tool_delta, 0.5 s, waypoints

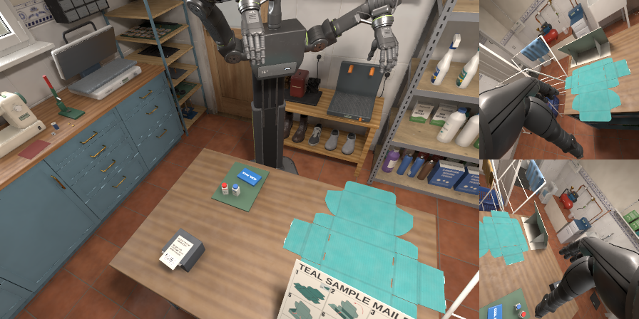R 28 328 771, 0 100 0, 12 0 -99, 81, tips 13 -10 103, 18 89 104, 3 90 105, -11 90 102, -24 88 86. L 452 444 869, 0 100 0, -12 0 99, 81, tips 13 10 103, 18 -89 104, 3 -90 105, -11 -90 102, -24 -88 86. Base. Camera 1832, -6 71 70, 100 9 0

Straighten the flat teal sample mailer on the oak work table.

R501500500 L499500500 B600626424
